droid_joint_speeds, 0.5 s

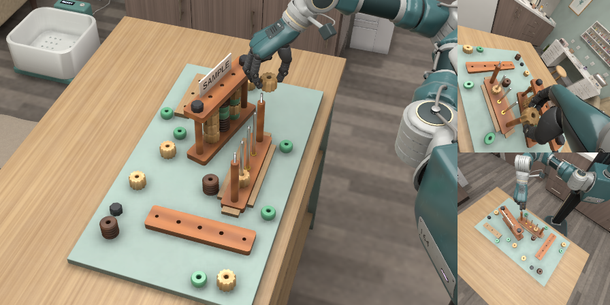R joints 89 129 -71 119 107 -69 -13, 264 -494 232, 0 -1 -100, 100 7 0, 33, tips 15 21 124, 24 69 126, 6 68 125, -9 41 57, -22 42 51. Torso joints 631. Base. Camera 553 494 1064, -14 -68 -72, -98 20 0

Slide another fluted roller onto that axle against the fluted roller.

[-0.15, -0.40, 0.11, 0.31, -0.26, 0.14, 0.60, 0.82, 0.000, 0.000, 0.000, 0.000, 0.000, 0.000, 0.000, 0.000, 0.000, -0.001, 0.005, -0.003, 0.000, 0.000, 0.000, -0.005, 0.000, 0.000, 0.000]
